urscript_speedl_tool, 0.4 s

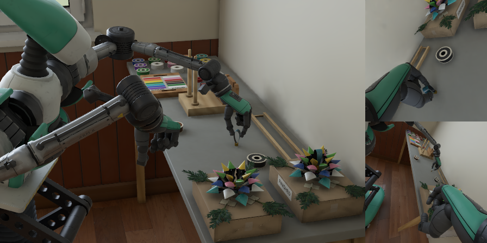R -69 520 948, -7 99 9, 35 -6 94, 13, tips 17 27 106, 17 66 108, 6 44 74, -10 40 66, -22 39 59. L 176 726 1496, 0 100 1, -92 0 39, 7, tips 15 -31 124, 15 -62 126, 6 -44 72, -10 -40 64, -21 -39 58. Base. Camera 774, 0 42 91, 100 0 0

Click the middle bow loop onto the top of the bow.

speedl(in_tool([0.000, 0.000, 0.000, 0.00, 0.00, 0.00]), a=5) # right
rq_move(221) # right
set_thumb([0.000, 0.000, 0.000]) # right
set_index([0.000, 0.000, 0.000]) # right
set_middle([0.000, 0.000, 0.000]) # right
set_ring([0.000, 0.000, 0.000]) # right
set_little([0.000, 0.000, 0.000]) # right
speedl(in_tool([0.004, 0.000, -0.041, 0.00, 0.00, 0.00]), a=5) # left
rq_move(255) # left
set_thumb([0.000, 0.000, 0.000]) # left
set_index([0.000, 0.000, 0.000]) # left
set_middle([0.000, -0.001, -0.003]) # left
set_ring([0.000, 0.000, 0.000]) # left
set_little([0.000, 0.000, 0.000]) # left
set_base([0.000, 0.000, 0.000])
